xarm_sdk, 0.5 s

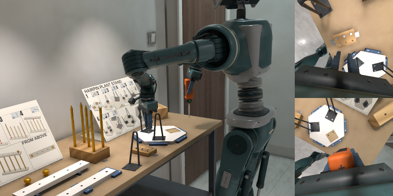R 384 -170 214, 24 20 -95, 65 -76 1, 42. L 380 217 131, 0 0 -100, 85 -53 0, 22. Base. Camera -540 1491 647, 57 -79 -24, -82 -58 -4
right.set_servo_cartesian([384.5, -170.2, 214.4, 179.6, -18.2, 40.6])
right.set_gripper_position(323)
left.set_servo_cartesian([379.7, 216.7, 130.6, -179.9, 0.3, 58.1])
left.set_gripper_position(168)
base.move(0.0, 0.0, 0.0)

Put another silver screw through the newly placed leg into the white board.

right.set_servo_cartesian([384.3, -170.3, 215.3, 179.6, -18.2, 40.6])
right.set_gripper_position(247)
left.set_servo_cartesian([394.6, 229.6, 117.3, -180.2, 2.9, 46.0])
